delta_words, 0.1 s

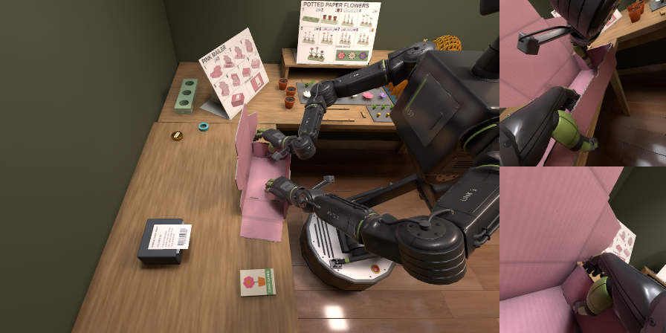R 65 705 680, -35 90 26, -52 -42 74, 65, tips 8 11 124, 21 91 126, 4 91 126, -12 92 122, -28 92 108. L 139 739 476, 0 98 22, 63 17 -76, 70, tips 15 -2 124, 21 -90 126, 2 -84 126, -13 -89 122, -28 -92 108. Base. Camera 1533, 2 77 63, 100 -2 0

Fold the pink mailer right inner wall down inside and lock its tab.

R away 2 tipaway 0 close 3t498503500i500500500m500500500r500500500l500501500 L right 3 down 4 near 1 tipnear 1 tipright 1 close 3t500500500i500500500m500507500r501499500l500500500
